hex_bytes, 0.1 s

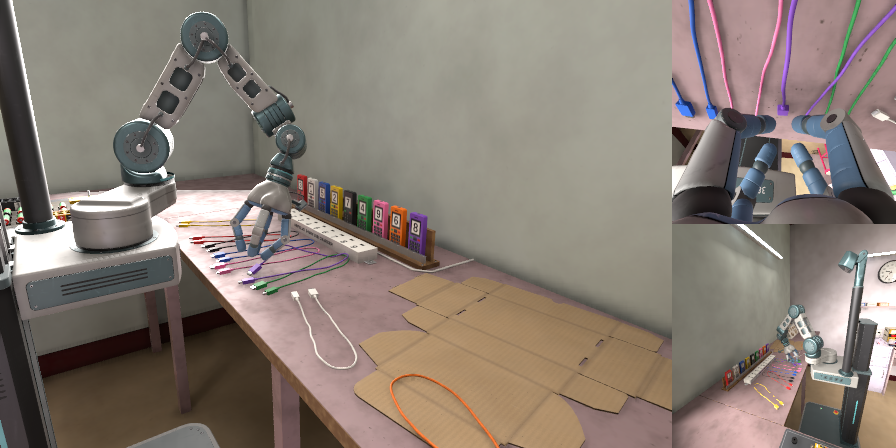R -185 355 947, -32 89 -33, 8 -33 -94, 35, tips 0 -27 157, 27 0 158, 0 27 157, -27 0 157. Base. Camera 416, 0 30 95, 100 -1 0

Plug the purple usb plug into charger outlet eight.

8147E585080B803805DC780084E7D97858007C08007867C087C8007C6800800800
